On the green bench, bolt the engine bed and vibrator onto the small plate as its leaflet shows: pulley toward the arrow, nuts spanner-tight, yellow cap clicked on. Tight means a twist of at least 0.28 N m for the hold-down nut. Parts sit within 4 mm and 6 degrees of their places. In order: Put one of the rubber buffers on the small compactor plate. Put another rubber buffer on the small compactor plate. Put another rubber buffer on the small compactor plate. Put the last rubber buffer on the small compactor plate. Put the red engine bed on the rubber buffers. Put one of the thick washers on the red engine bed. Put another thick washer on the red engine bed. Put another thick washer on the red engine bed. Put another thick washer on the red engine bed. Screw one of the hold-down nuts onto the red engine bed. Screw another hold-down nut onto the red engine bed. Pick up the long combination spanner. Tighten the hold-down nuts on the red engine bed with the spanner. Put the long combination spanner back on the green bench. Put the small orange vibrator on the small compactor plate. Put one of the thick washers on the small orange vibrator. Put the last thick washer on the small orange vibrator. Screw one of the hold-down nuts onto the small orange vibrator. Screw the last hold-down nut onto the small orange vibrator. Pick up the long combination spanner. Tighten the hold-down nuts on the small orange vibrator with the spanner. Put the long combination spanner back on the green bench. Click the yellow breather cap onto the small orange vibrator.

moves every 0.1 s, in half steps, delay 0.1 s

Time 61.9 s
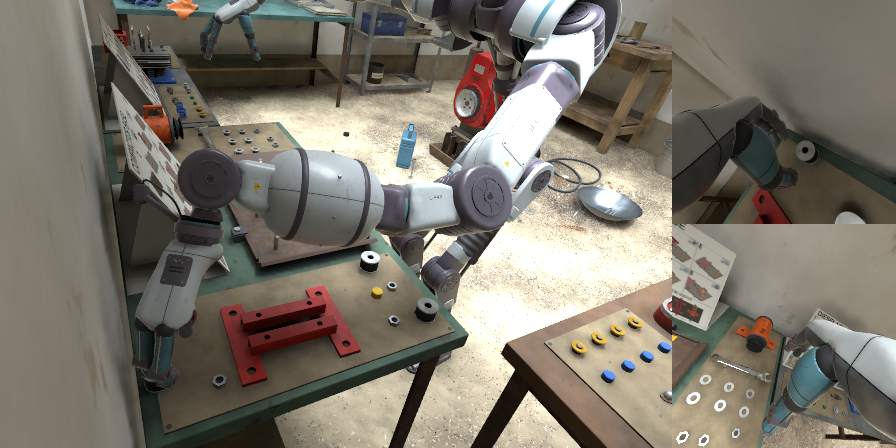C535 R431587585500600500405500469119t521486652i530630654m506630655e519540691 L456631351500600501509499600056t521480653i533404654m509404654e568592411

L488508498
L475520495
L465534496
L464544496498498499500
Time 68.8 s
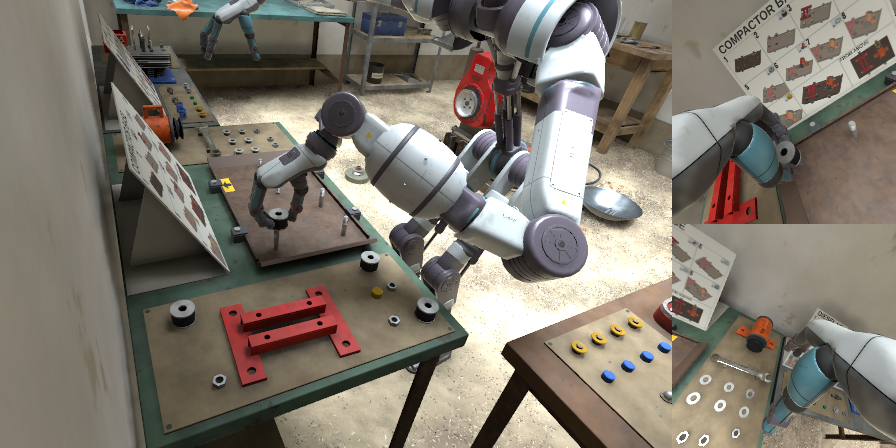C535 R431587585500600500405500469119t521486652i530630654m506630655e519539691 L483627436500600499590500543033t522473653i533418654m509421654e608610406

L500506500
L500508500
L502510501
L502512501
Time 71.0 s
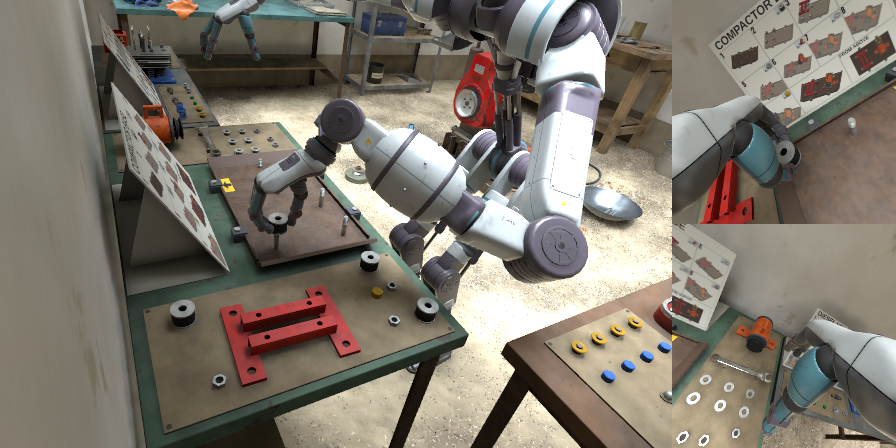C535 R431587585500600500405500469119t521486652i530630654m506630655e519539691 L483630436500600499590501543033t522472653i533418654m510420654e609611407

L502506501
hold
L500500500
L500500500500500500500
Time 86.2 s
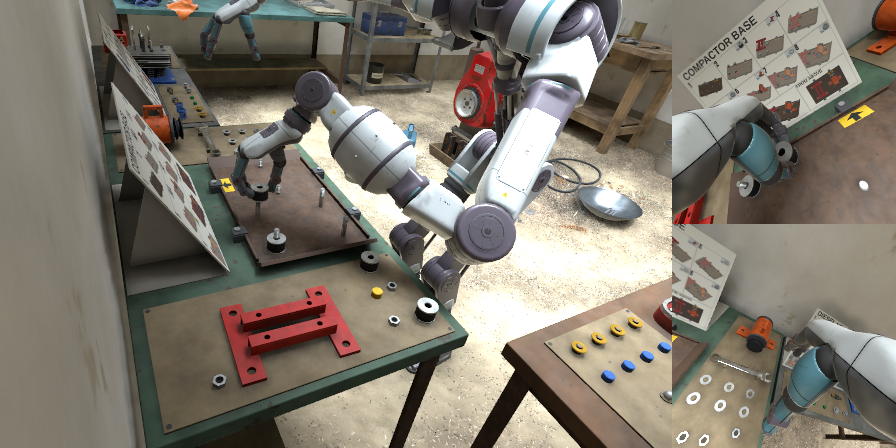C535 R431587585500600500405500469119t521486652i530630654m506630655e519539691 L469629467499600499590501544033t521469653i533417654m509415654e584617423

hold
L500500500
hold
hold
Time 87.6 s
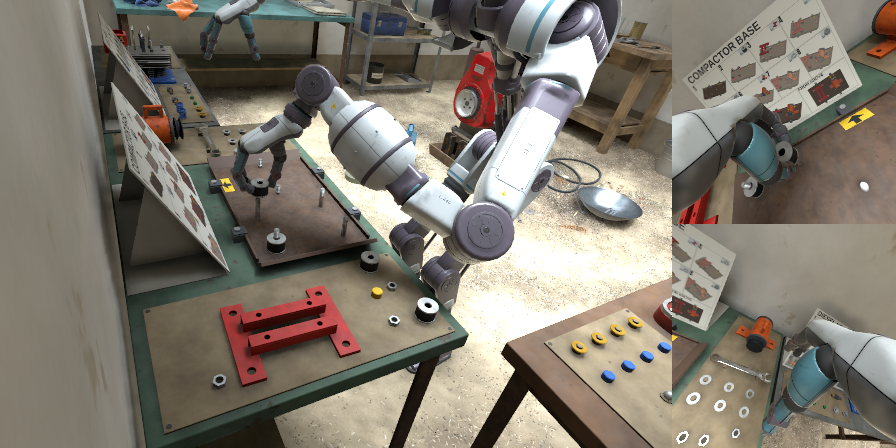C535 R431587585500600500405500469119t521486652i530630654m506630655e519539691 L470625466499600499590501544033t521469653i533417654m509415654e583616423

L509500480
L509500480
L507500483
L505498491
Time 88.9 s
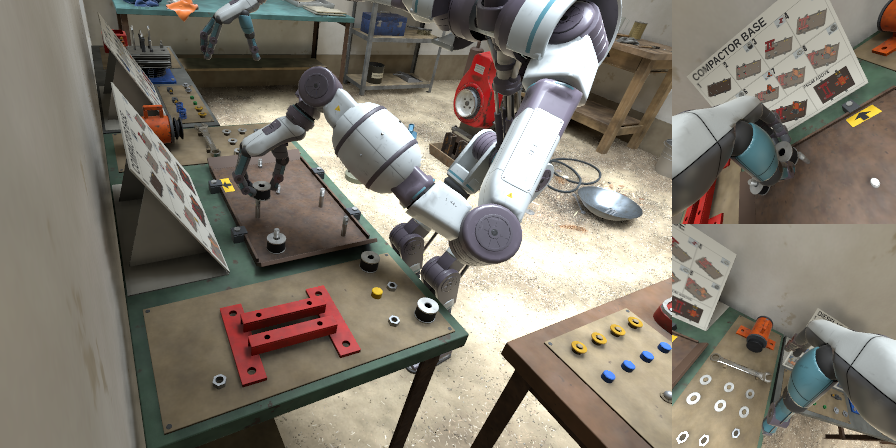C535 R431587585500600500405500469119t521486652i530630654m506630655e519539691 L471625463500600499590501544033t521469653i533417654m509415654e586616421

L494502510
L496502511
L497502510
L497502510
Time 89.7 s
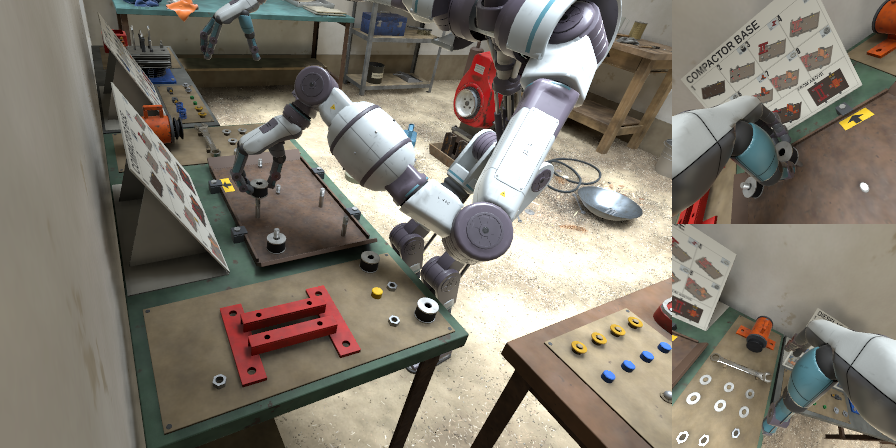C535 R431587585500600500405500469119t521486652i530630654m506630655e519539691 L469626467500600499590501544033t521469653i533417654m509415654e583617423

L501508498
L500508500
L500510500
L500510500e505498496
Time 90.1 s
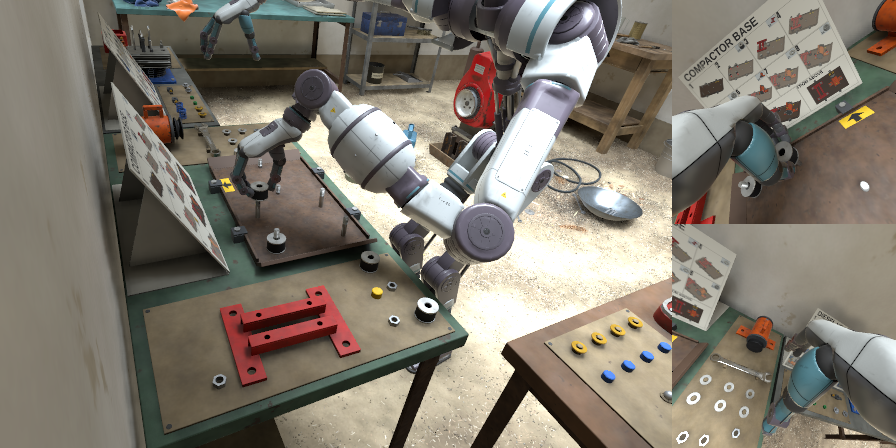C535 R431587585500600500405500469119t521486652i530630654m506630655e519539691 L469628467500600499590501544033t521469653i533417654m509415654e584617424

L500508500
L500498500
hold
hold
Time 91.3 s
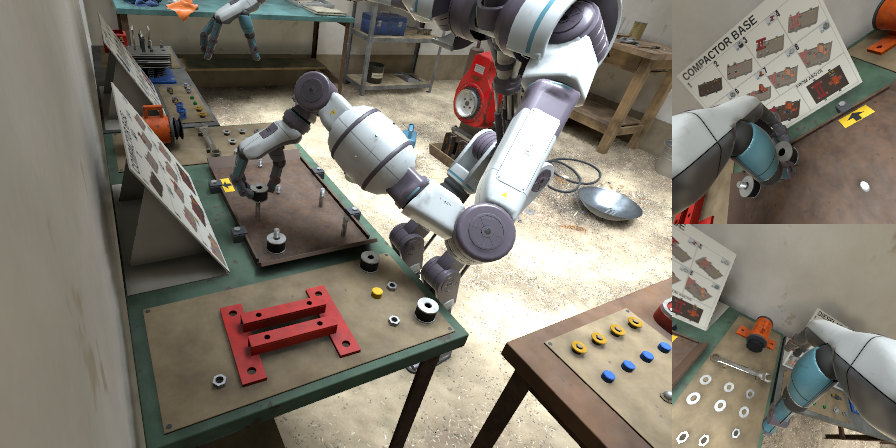C535 R431587585500600500405500469119t521486652i530630654m506630655e519539691 L469629467499600499590501544033t521469653i534417654m509415654e584617423

L502502501
L501504503
hold
L499504502
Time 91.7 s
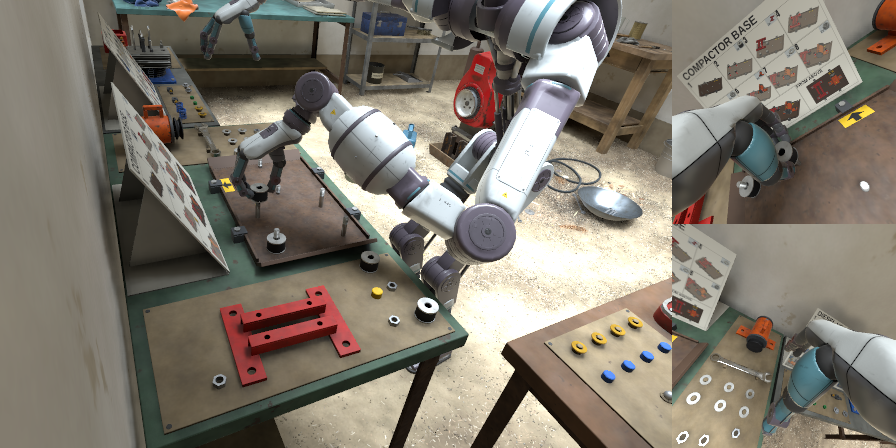C535 R431587585500600500405500469119t521486652i530630654m506630655e519539691 L469629467499600499590501544033t521469653i534417654m509415654e585617423

L500504500
L500500500
hold
hold
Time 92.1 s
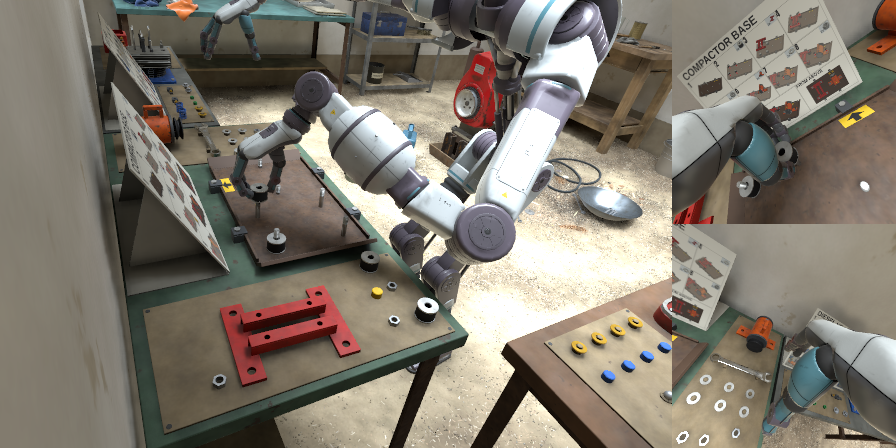C535 R431587585500600500405500469119t521486652i530630654m506630655e519539691 L469629467499600499590501544033t521469653i534417654m509415654e584617423

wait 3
L499522502
L499542502
L501552503t503486497i499508498m500505499
L501548503
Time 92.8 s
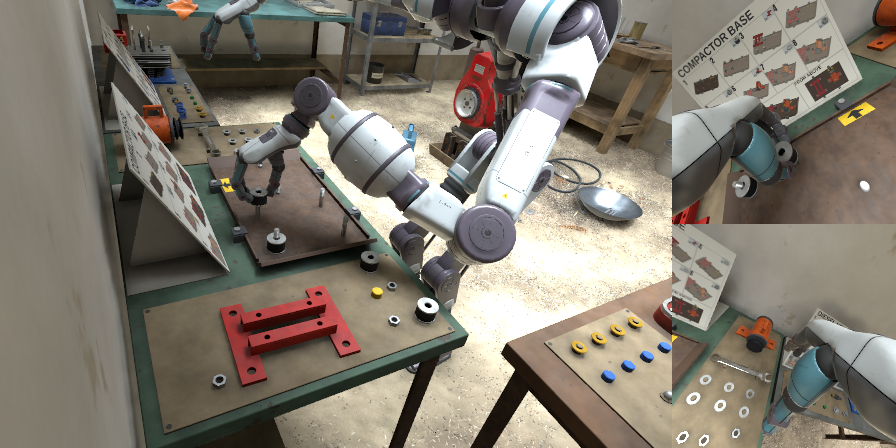C535 R431587585500600500405500469119t521486652i530630654m506630655e519539691 L469631467499600499590501544033t521469653i534417654m509414654e586619424

L503536504
L503522504t502490498i499506499m500505499
L503512504t501497500i500502500m500502500
Lt500501500i500500499m500500499
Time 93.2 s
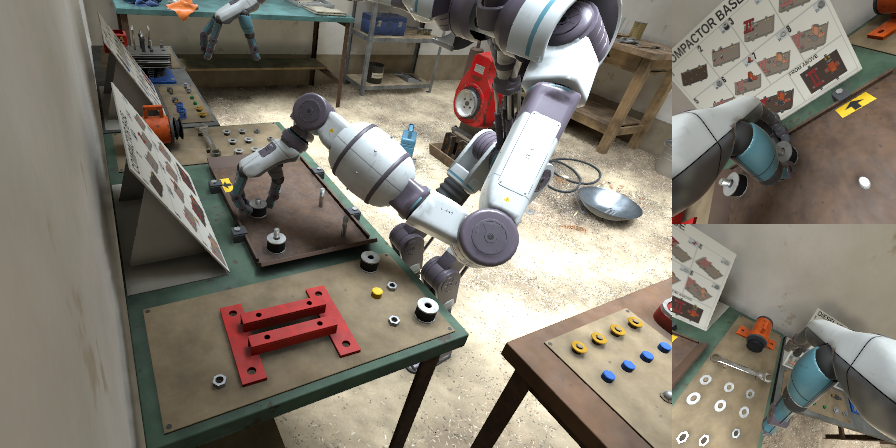C535 R431587585500600500405500469119t521486652i530630654m506630655e519539691 L469640466499600499590501544033t521468653i534416654m509414655e589621425

L501504503i500500499m500500499
Lt500501500i500499500m500499500
Lt500501500
Lt500503500i500497500m500497500
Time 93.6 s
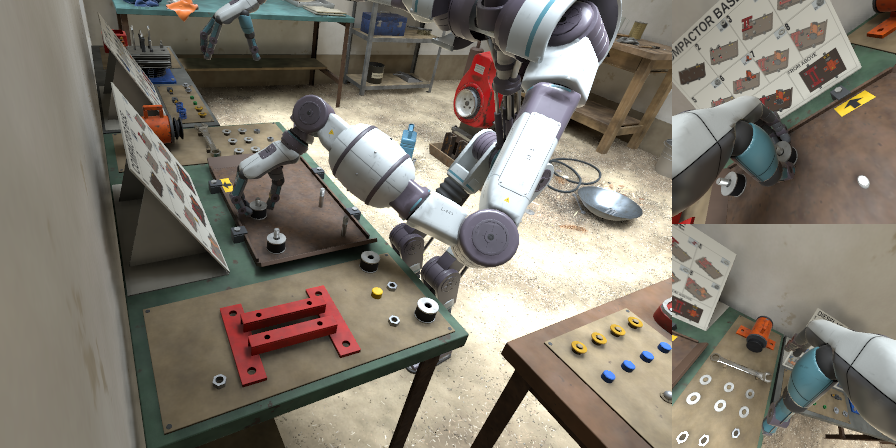C535 R431587585500600500405500469119t521486652i530630654m506630655e519539691 L469641467500600499590501544036t521470653i534415654m509412654e589621425

Lt500507500i500493500m500494499
Lt501510500i500490500m500490499
Lm500493500
Lm500498500
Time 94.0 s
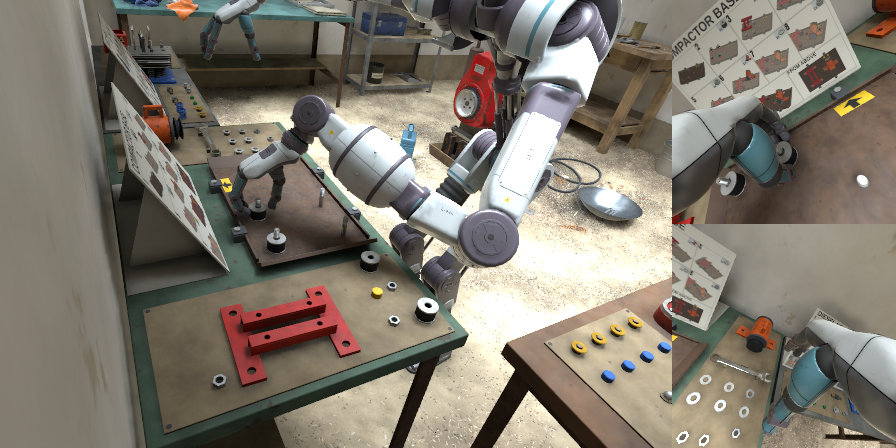C535 R431587585500600500405500469119t521486652i530630654m506630655e519539691 L469641467500600499590501544049t521476653i534408654m509405654e589621425

hold
hold
hold
L505484491
L510470478
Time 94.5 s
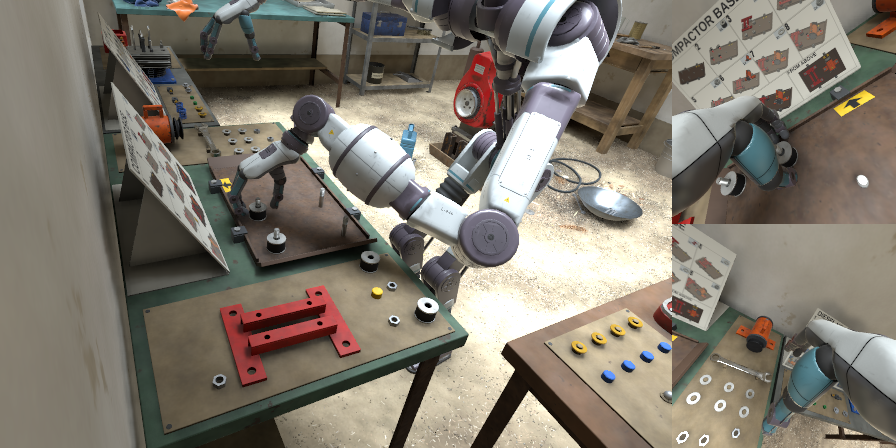C535 R431587585500600500405500469119t521486652i530630654m506630655e519539691 L469641467500600499590501544056t521480653i534404654m509403654e589621425

L523470451e525480464
L537478427e546476450
L544484410e564474444
L549488406e572474446
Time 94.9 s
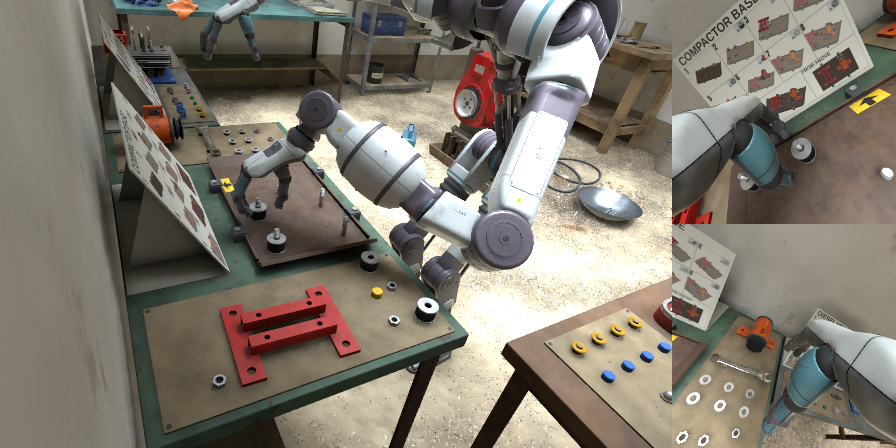C535 R431587586500600500405500469119t521486652i530630654m506630655e519539691 L474635457499600499590501544056t521480653i534404654m509403654e594618418

L551490402e576470446
L554488404e580468448
L566490416e588466453
L580488431e598464456
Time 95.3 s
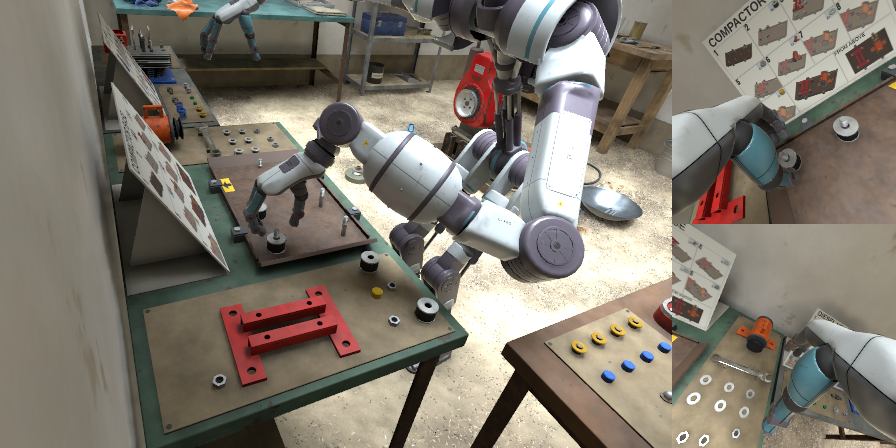C535 R431587585500600500405500469119t521486652i530630654m506630655e519539691 L485632437499600499590501544056t521480653i534404654m509403654e611611407

L596488456e604462462
L605490477501498498500e607460469
L608490492e608454471
L608490499
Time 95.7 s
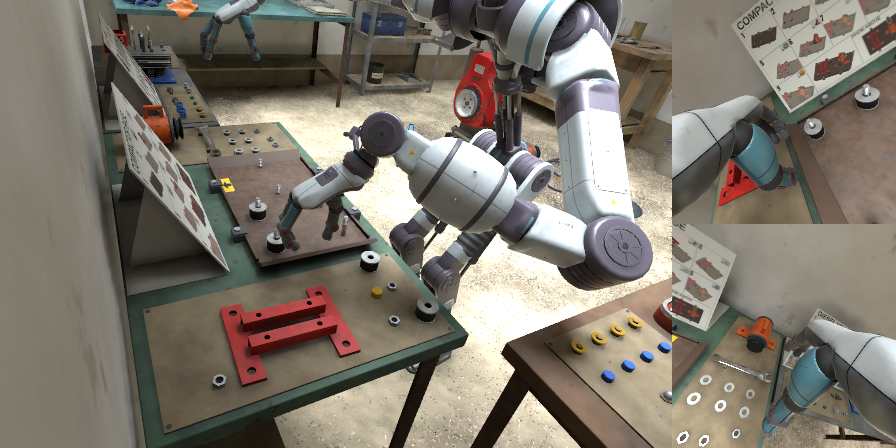C535 R431587585500600500405500469119t521486652i530630654m506630655e519539692 L504630426499600499590501544056t521480653i534404654m509403654e633603398

L605492504
L598492502
L584498501
L568504502
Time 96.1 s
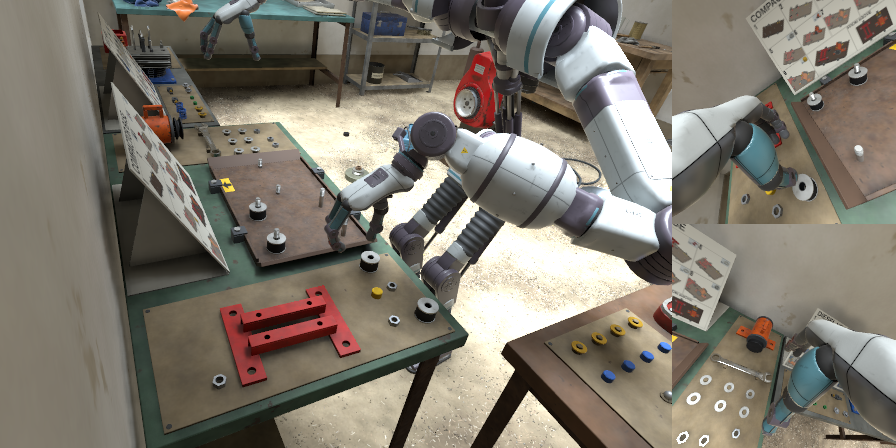C535 R431587585500600500405500469119t521486652i530630654m506630655e519539692 L527628426499600499590501544056t521480653i534404654m509403654e656590393

L541514500
L521518500
L507514499
L501504498
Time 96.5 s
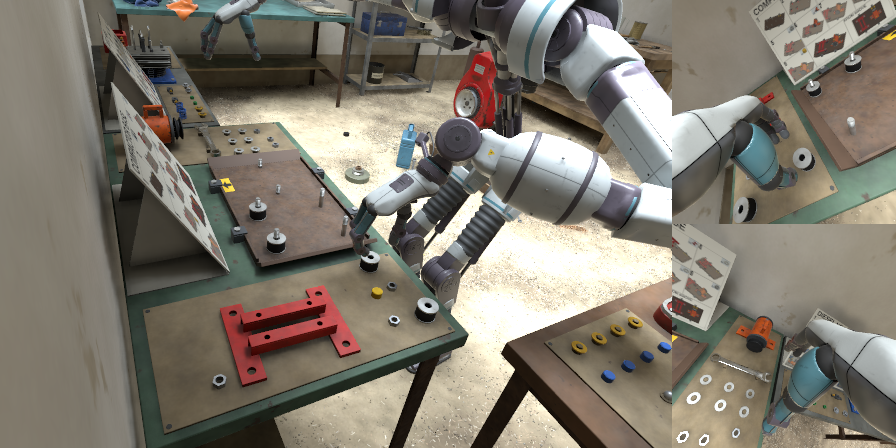C535 R431587585500600500405500469119t521486652i530630654m506630655e519539692 L537630427500600499590501544056t521480653i534404654m509403654e667581392

hold
hold
L496510507
L492524514
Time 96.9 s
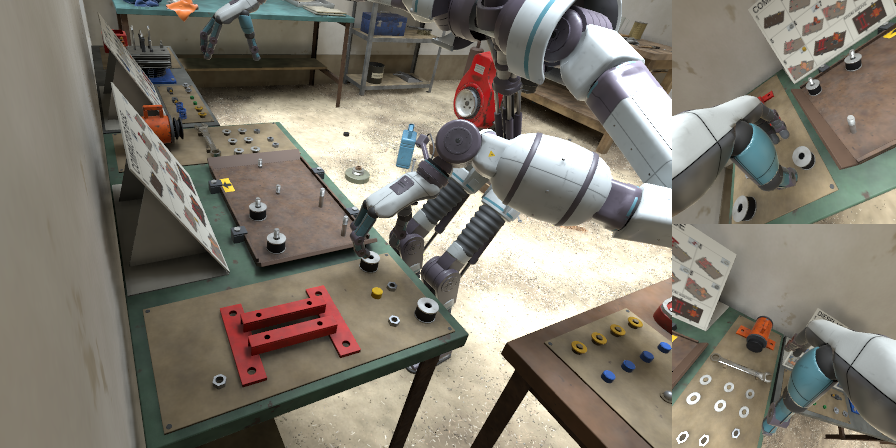C535 R431587585500600500405500469119t521486652i530630654m506630655e519539691 L537630427500600499590500544056t521480653i534404654m509403654e667581392

L492538518
L492544518e490532513
L495542513e494524510
L497534505e500518509
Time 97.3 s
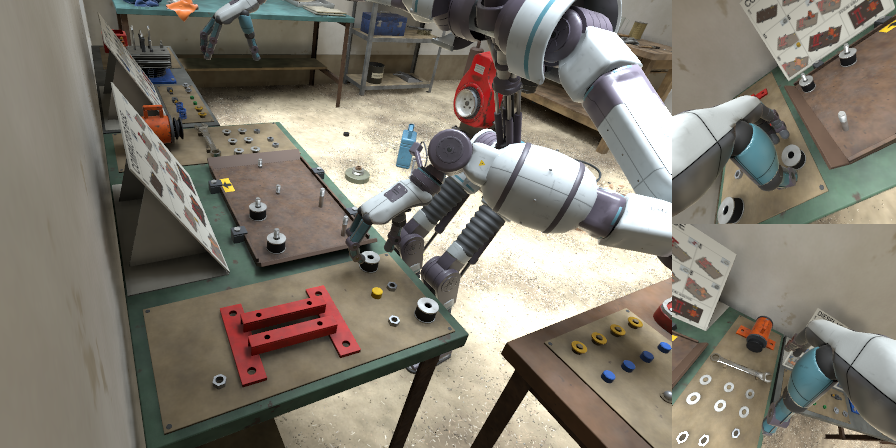C535 R431587585500600500405500469119t521486652i530630654m506630655e519539691 L536638430500600499590500544056t521480653i534404654m509403654e665588394

L500524500e503510506
L502514501e503504504
Le501502503
L500502500
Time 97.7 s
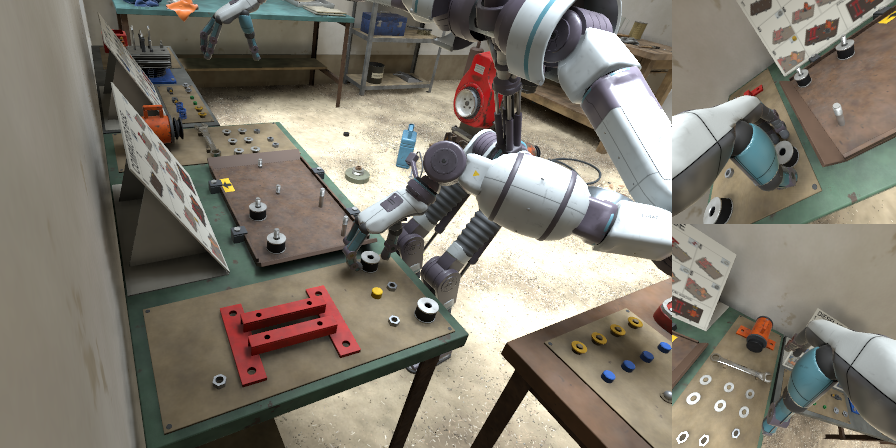C535 R431587585500600500405500469119t521486652i530630654m506630655e519539691 L535643430500600499590500544056t521480653i534404654m509403654e665590396

hold
Lt500497500i500502500m500501500
Lt500494500i500505500m500504500
hold
Lt500496500i500505500m500504500
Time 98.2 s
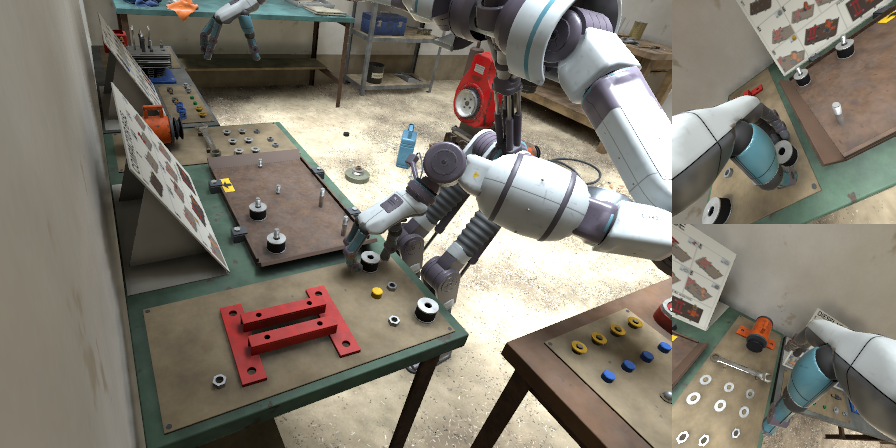C535 R431587585500600500405500469119t521486652i530630654m506630655e519539691 L535643431500600499590500544052t522478653i534406654m509404654e665590396

Lt500497500i500505500m500504500
Lt500497500m500504500
Lt500497500i500504500m500504500
Lt500496500i500504500m500504500
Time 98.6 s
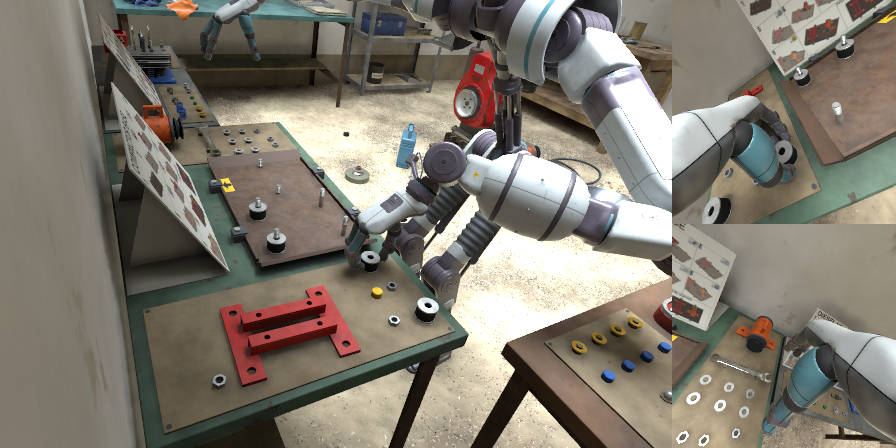C535 R431587585500600500405500469119t521486652i530630654m506630655e519539691 L535643431500600499590500544042t522473653i534412654m509410654e665590396

Li500504500m500504500
Lt500496500i499500500m500504500
Lt500501500i500499500m500504500
Lt500497500i500502500m500501500
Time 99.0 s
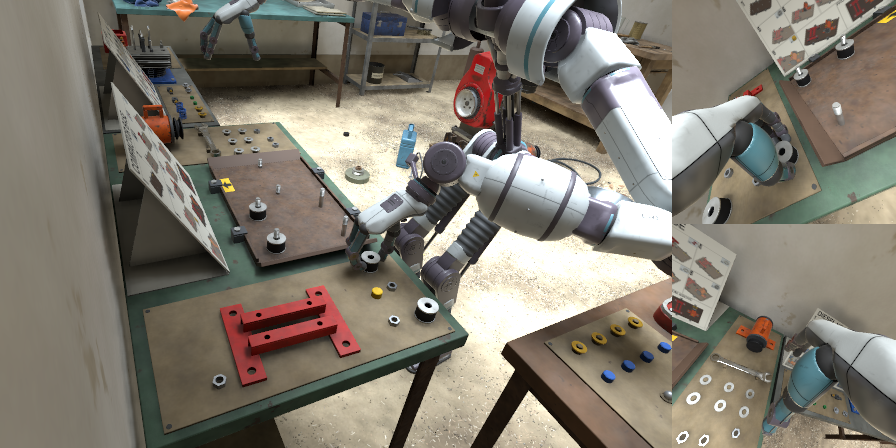C535 R431587585500600500405500469119t521486652i530630654m506630655e519539691 L535643431500600499590500544035t522470653i534415655m509414654e665590396

Lt500492498i500505499m500502499
hold
Lt500491498m500503499
L500498500t501491498i499504499m500504499
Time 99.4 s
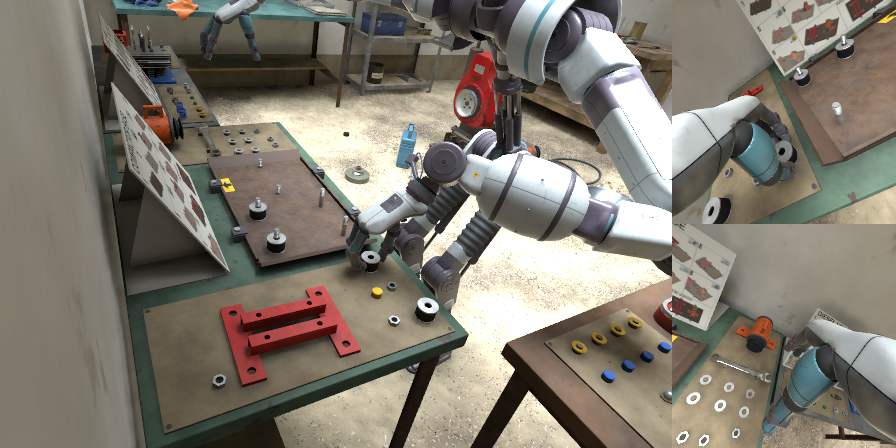C535 R431587585500600500405500469119t521486652i530630654m506630655e519539691 L535643431500600499590500544034t521469653i534416654m509414654e665590396

L500494500t501490498i499505499m500505498
L500488500i499506499
L500484500
L498480499t501490498m500505499
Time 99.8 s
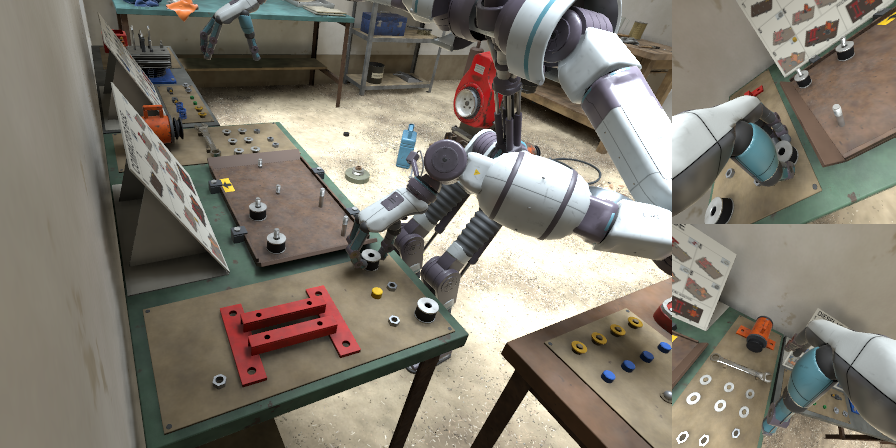C535 R431587585500600500405500469119t521486652i530630654m506630655e519539691 L535642431500600499590500544033t521469653i534416655m509415654e665590395

L490472501t501489498
L479464504t501487498i499507499m500506499
L450466511t501487497i499507498m500506498
L425472520
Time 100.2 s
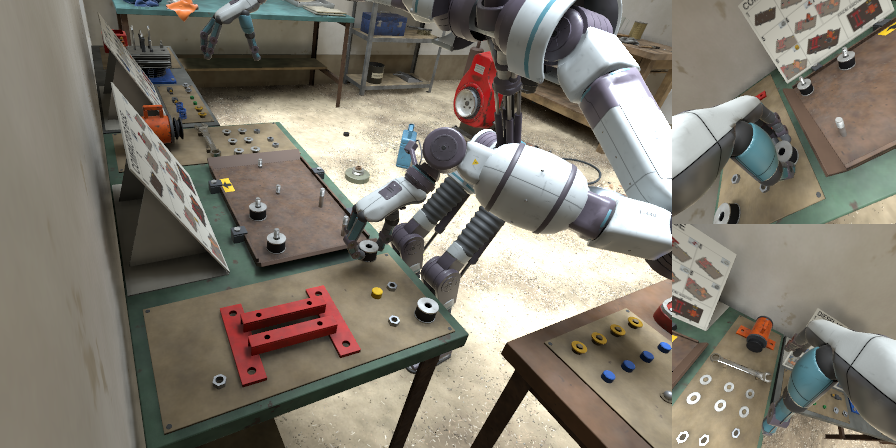C535 R431586585500600500405500469119t521486652i530630654m506630655e519539691 L532635431500600499590500545033t521469653i534416655m509415654e662590395

L409478531
L409480547
L430480571500502500500e387558533
L457478593e402548535
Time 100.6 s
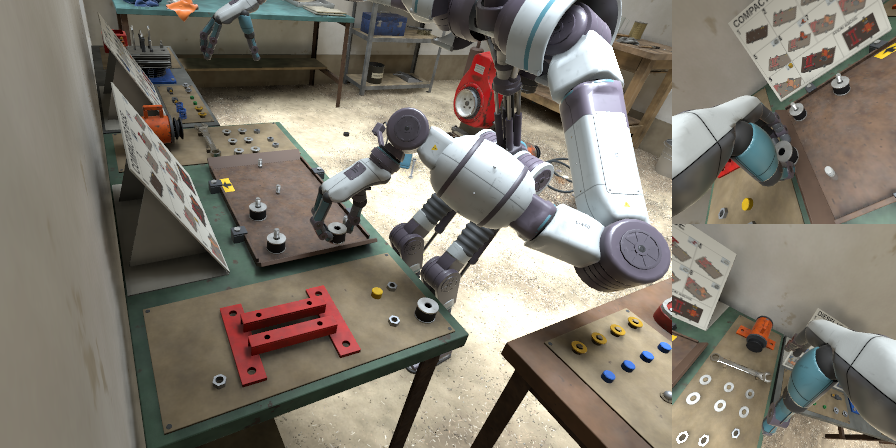C535 R431587585500600500405500469119t521486652i530630654m506630655e519540691 L514631439500600500589500545033t521469653i534416654m509415654e640605400

L479478603e416546540
L493480606e424544545
L499482603e428540547
L499484596e430536548
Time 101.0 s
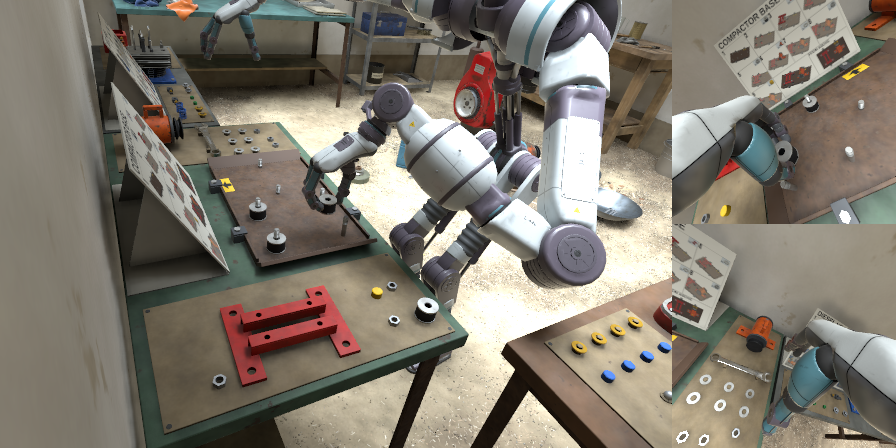C535 R431587585500600500405500469119t521486652i530630654m506630655e519540691 L510627461500600500590500544033t521469653i534416654m509415654e621616409

L499490584e438530545
L498494568e449522538
L501502544e469514526
L501508523e488510516
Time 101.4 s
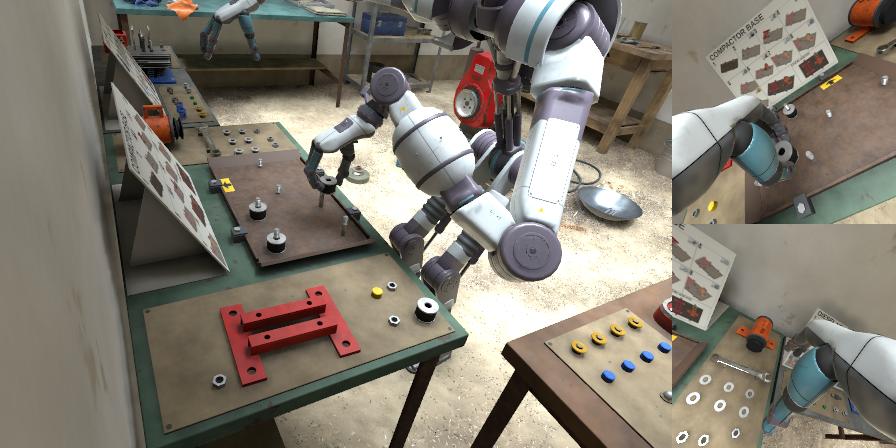C535 R431587585500600500405500469119t521486652i530630654m506630655e519540691 L510625478500600500590500544033t521469653i534416654m509415654e608622418

L501506510
L501502503
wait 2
L499500502
L497502505
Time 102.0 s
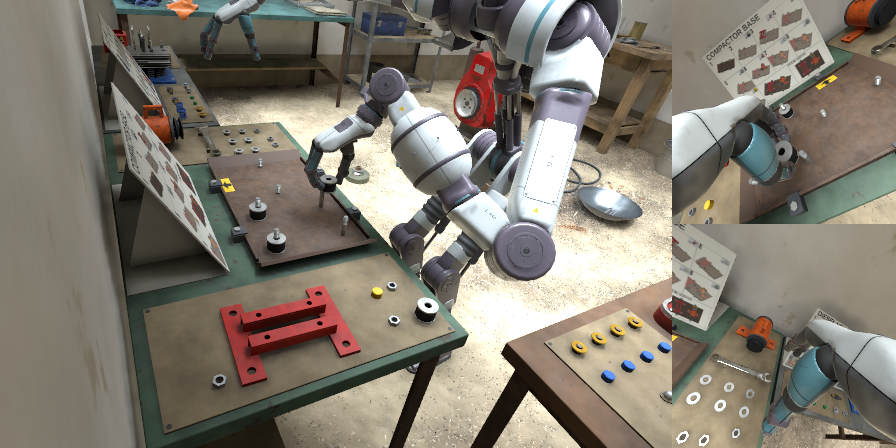C535 R431587585500600500405500469119t521486652i530630654m506630655e519539691 L510626480500600500590500544033t521469653i534416654m509415654e606624420

L495502509t502487497
L494502510
L496502511498500499500
L496502511
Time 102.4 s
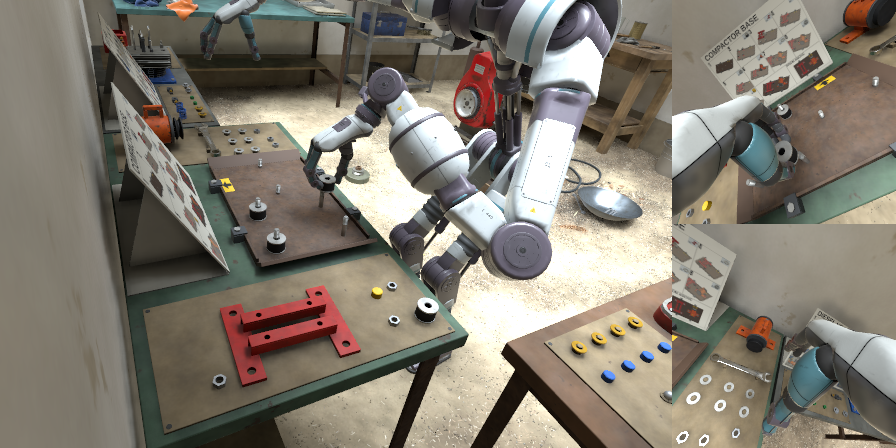C535 R431587585500600500405500469119t521486652i530630654m506630655e519539691 L509626482500600500590500544033t522469653i534416654m509415654e605624422

L494502510
L494502510
L495502509
L496502507
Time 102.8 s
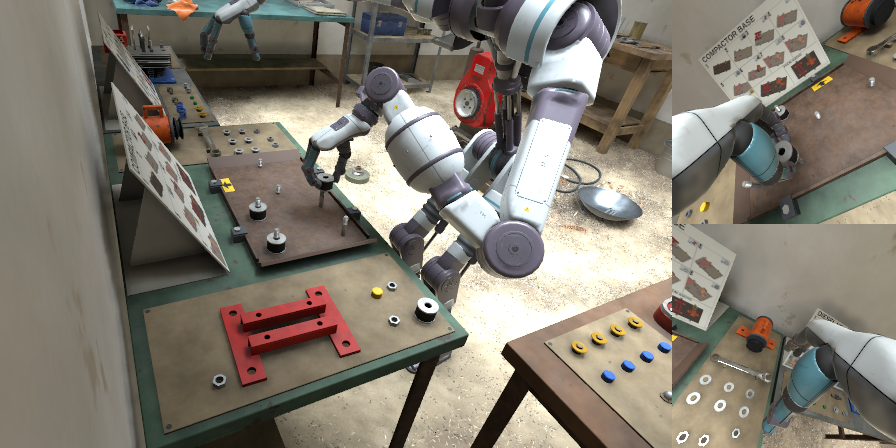C535 R431587585500600500405500469119t521486652i530630654m506630655e519539691 L508627484501600499590500544033t522469653i534416654m509415654e603625423

L497502505
L498504503
L499504502
L500506500
